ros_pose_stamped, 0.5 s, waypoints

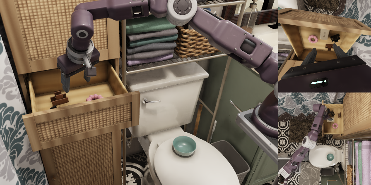R 469 483 614, 42 7 -90, -34 94 -9, 67. Camera -257 574 1106, 74 -31 -60, -37 -93 3
pose: {position: {x: 0.4691, y: 0.4827, z: 0.6143}, orientation: {x: -0.180, y: 0.959, z: -0.007, w: 0.220}}
gripper: {position: 0.0670}

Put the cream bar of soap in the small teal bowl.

pose: {position: {x: 0.4902, y: 0.4828, z: 0.5482}, orientation: {x: -0.004, y: 0.981, z: 0.001, w: 0.192}}
gripper: {position: 0.0640}
